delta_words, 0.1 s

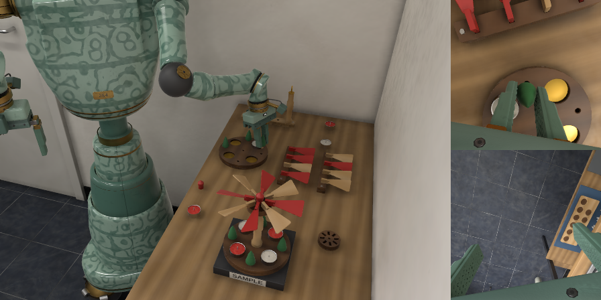R -473 532 725, 0 100 0, 97 0 22, 110. L 123 768 1107, 13 98 -13, -72 0 -69, 22. Base. Camera 1631, 0 59 81, 100 0 0

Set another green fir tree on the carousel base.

R right 0 L left 1 down 10 near 2 cw 1 close 10 B500500500
